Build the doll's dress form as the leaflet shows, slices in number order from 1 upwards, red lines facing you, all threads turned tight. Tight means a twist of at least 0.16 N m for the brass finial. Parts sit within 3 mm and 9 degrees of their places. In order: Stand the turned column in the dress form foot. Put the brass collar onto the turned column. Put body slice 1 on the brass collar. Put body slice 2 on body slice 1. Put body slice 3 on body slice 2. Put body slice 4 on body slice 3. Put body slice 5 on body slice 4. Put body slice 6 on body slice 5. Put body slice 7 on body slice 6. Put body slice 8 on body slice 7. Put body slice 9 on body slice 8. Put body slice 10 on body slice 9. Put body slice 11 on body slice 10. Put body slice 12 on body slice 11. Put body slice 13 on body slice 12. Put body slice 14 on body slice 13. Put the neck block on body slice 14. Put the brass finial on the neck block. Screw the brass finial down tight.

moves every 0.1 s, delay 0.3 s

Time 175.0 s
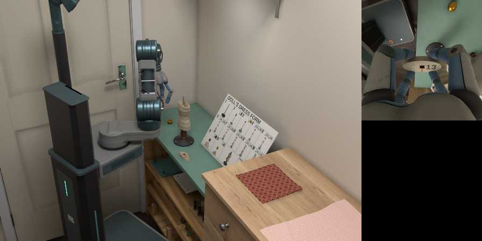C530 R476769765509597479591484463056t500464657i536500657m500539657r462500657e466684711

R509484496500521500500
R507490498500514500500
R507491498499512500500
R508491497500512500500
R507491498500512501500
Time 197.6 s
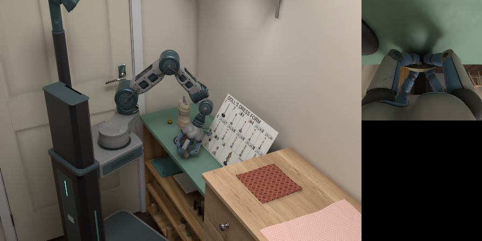C530 R506820715454586478476465410018t500481656i519500656m500518656r482500656e492709735

hold
Rt500501499i497500498m500497498r502500499
Rt500499500i499500500m500501500r499500500
R501499501501500498500t500498500i502500500m500502500r498500500
R501498501502500496500t500496500i504500500m500504500r496500500
R501497501502500495500t500489500i511500500m500513500r488500500
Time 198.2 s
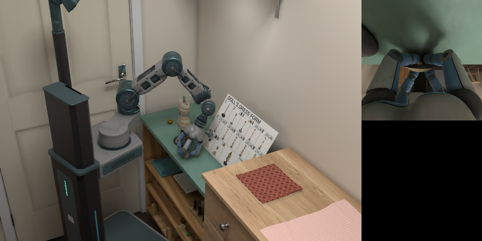C530 R506820715454586478476464410018t500481656i519500656m500518656r482500656e492709735

R502498501502500495500t500476501i525500500m500526500r475500501
R501499500502500495500t500480501i521500501m500522501
R501500500503500495500t500486502i515500501r486500501
R501501501503500495500t500490501i511500501
R502502501503500495500t500491501i510500501
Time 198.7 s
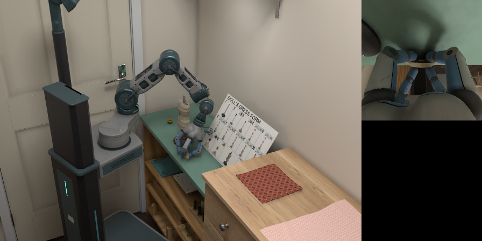C530 R507819716460590481474468409053t500465656i534500656m500537657r464500657e488705734

R502502501502500495500t500491502i509500502
R501502501502500495500i508500502
R502502501502500495500t500494502
R501503501502500495500i506500501
R502503501502500495500
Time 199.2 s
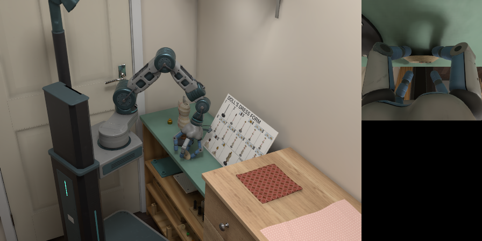C530 R508819716469594485471476408071t500455657i545500657m500545657r456500657e483702732

R501502501503500495500
R502502501503500495500i503500501
R501502500502500495500t500499500i501500500m500499500r501500500
Rt500506499i492500499m500493499r507500499
Rt500512497i485500496m500486496r514500496
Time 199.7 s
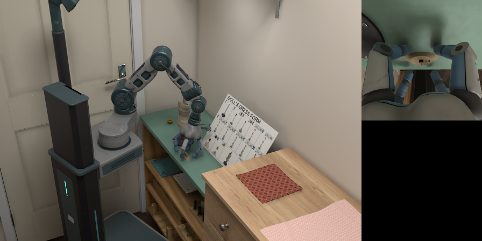C530 R508819717478597490469483407074t500452658i549500658m500545657r456500657e479700730

Rt500514496i480500495m500483495r517500495
Rt500497500i503500500m500506501r493500501
Ri509500503
Ri511500503
Rt500498501
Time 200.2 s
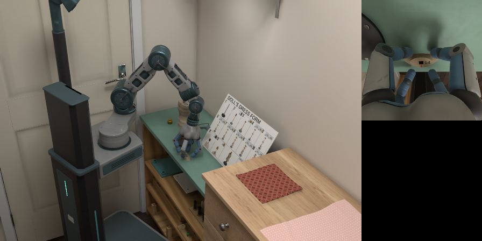C530 R509820717481598491468485406049t500464655i534500654m500531654r469500654e478699730

R500501500501499498500t500504500i495500500m500496500r504500500
R498501500503499494500t500504500i495500500m500496500r504500500e487498497
R497501500505498490500t500504500i495500500m500496500r504500500
R496501499505498489500t500504500i496500500m500496500r504500500
R497502499505499491500t500504500
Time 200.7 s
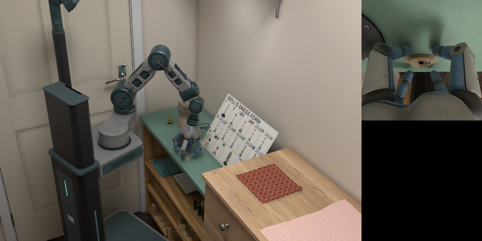C530 R509820717483598492469487406066t500457657i542500657m500542657r458500657e476699729

R498501499504499493500t500506499i490500498m500490498r509500498
R498501500502499495500t500502500i499500500m500499500r501500500
R499500500t500507498i489500496m500489497r511500497
Rt500499501i504500501m500503501r497500501
hold
